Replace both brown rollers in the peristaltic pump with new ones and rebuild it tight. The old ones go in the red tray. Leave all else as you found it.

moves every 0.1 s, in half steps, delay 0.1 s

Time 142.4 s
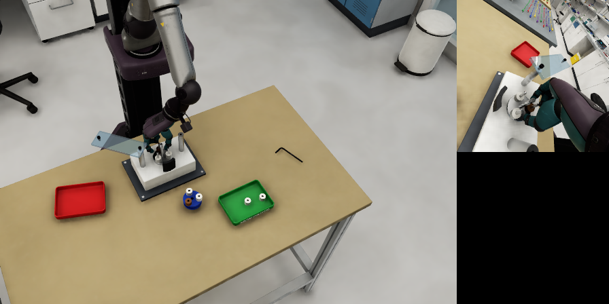C552 R463788477505600496403504476017t515524624i515569626m506544574r490540566l479539560e462673547

R499498501t500505500i500494500
R499496501t500504500i501494500
R499484501t500504500i501494500
R499468501t500504500i501494500
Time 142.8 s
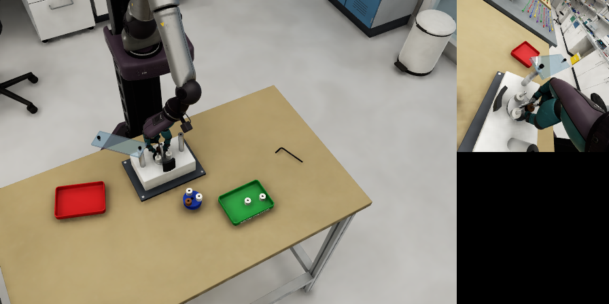C552 R463787477505600496403504476009t515530624i516563626m506544574r490540566l479539560e462673547

R499440501t500500499i500498499
R499416501t501506498i501493497m500500499r500500499l500500499
R499400501t501512497i501488496m500500497r500500497l500500497
R497394500t501514496i502487496
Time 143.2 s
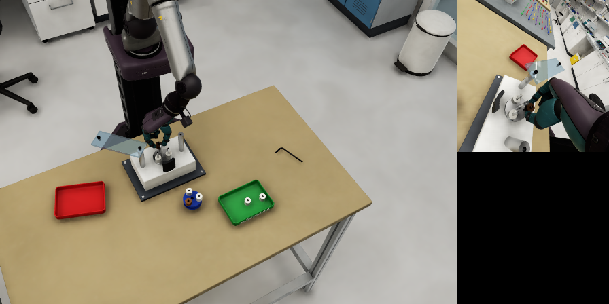C552 R463778477505600496403504476007t515530624i516560625m506544573r490540566l479539559e459669553

R486408492m500500497r500500497l501500497
R467428482t501514496i502486495m500500497r500500497
R440454463t502514496m500500497r500500497l501501498
R415474447m500500497r500500497l500500498e476502482
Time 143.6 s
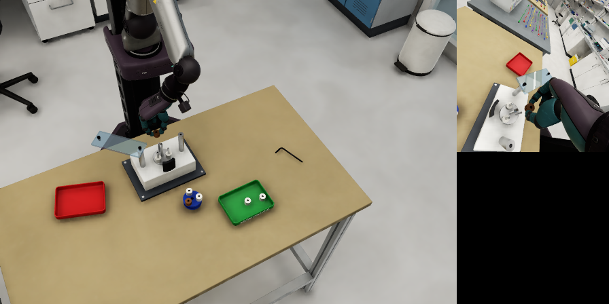C552 R460764475505600496403504476006t515531624i516560625m507544569r490540562l479539555e455667558

R391488428
R372494416m500500497r500501497l500500498
R363498411
R360500411m500500497l500501498
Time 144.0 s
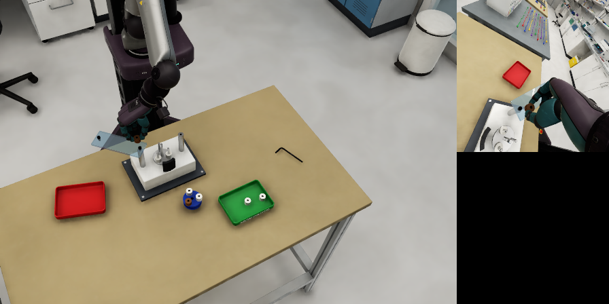C552 R441762462505600497403504476006t515531624i516560625m507544565r490541558l479540553e451669551

R367506416r499501499
R377514423
R392524432
R408536442m500501499r500501499l500501499
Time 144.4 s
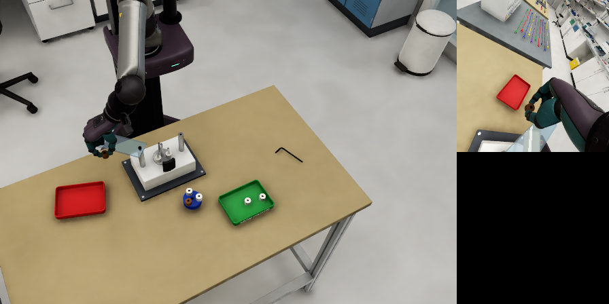C552 R423763450505600497403504476006t515531624i516560625m507544564r490541557l479540552e447674540

R426548452
R440562463e477538446
R459576476e483536452
R474584486e490536456
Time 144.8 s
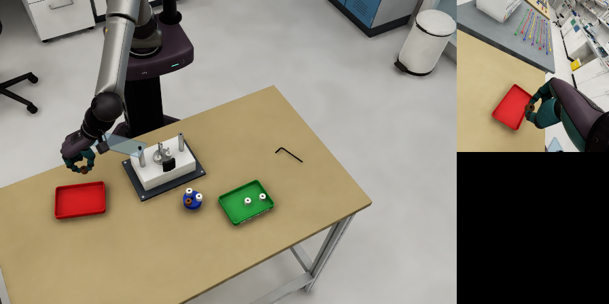C552 R410773441505600497403504476006t515531624i516560625m507545563r490542556l478541551e443680531

R489582494
R496572499
R499548501
hold
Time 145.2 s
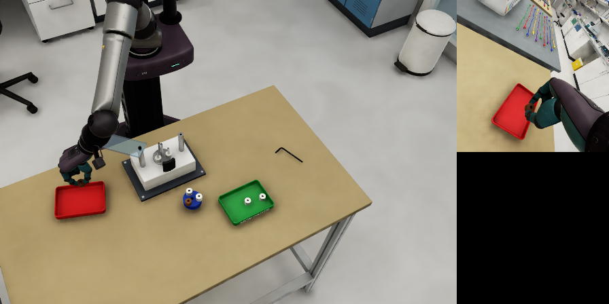C552 R409784440505600496403504476006t515531624i516560625m507545563r490542556l478541551e443684526

hold
hold
hold
hold
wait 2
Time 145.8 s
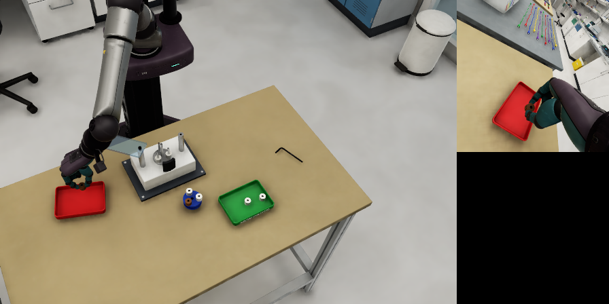C552 R409786440505600496403504476006t515531624i516560625m507545563r490542556l478541551e444685525

R501498501
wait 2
R500514503
R500534503
R500558503
R500574503
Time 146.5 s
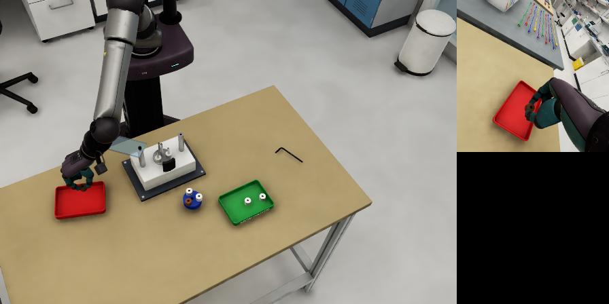C552 R409790440505600496403504476006t515531624i516560625m507545563r490542556l478541551e444687523

R500576503
R500568503
R499552501
R499538501t502511497i502490497r500501500
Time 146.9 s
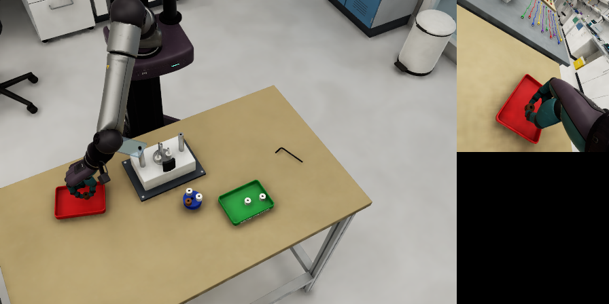C552 R409802440505600496403504476006t515531624i516560625m507545563r490542556l478541551e446692518

Rt501504499i501497499
Rt500499500i500501500r500499500
R500502503t499497500i499503500r500499500
Rt500495500i499504500
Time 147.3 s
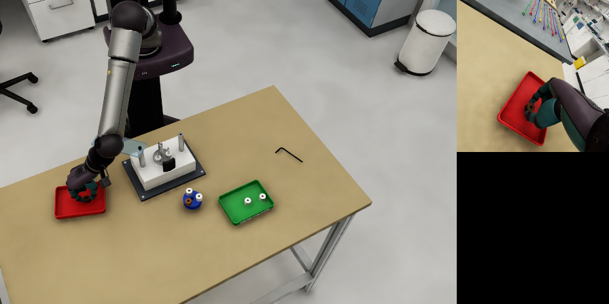C552 R409805440505600496403504476010t515529624i515563625m507545563r490542556l478541551e446694517

Rt500492500i499509500m500498503r500500503l500499501
Rt500495500i500507500m500499503r500499504l501498505
Rm500499507r500499507l500499504
Rm500500506l500499503
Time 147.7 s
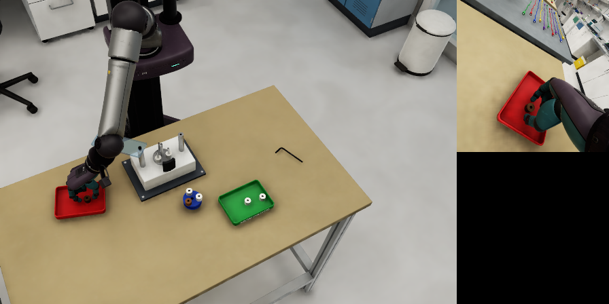C552 R409805440505600496403504476019t515523624i515570626m507544568r490541562l478540555e446694517

Rm499500506r500500504l500499504
Rm499500504
Rr500500502l501501503
Rm500500502l501500502
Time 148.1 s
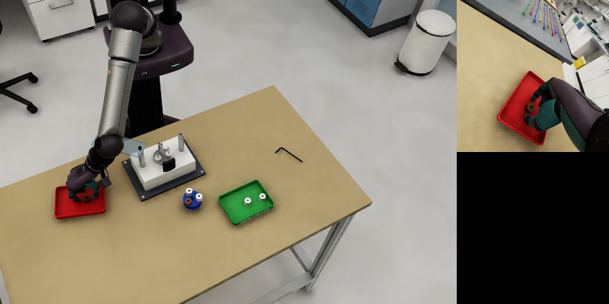C552 R409805440505600496403504476019t515523624i515571626m506543574r490541566l479539560e446694517

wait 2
R501472501t500502500i500497499e492486511
R503446503t501507499i501492498m500500498r500500498l500501499e490472524
R513422501499496501500t500502500i500498500m500501500r500499500e493460535
R527418501500494500500t500505499i500495499m500500499r500500499l500500499
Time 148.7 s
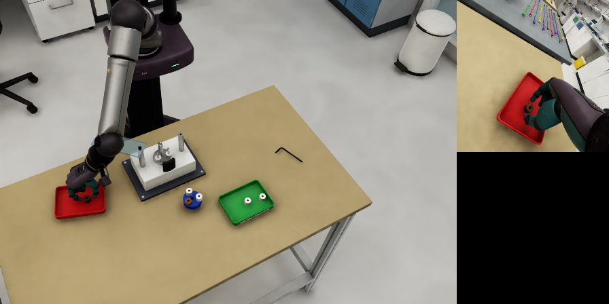C552 R409800440505600496403504476013t515527624i516566624m506543573r490541565l479539559e445690520

R555428501500492500500t500501500i500501500m500500501r500500501l500500501
R585442503500490500500t500506499i500495499m500500499r500500499l500500499
R619462502500488500500t500500501i500500501m500500501r500500501l500500501
R644478502500484500500t500505499i500495499m500500499r500500498l500500499
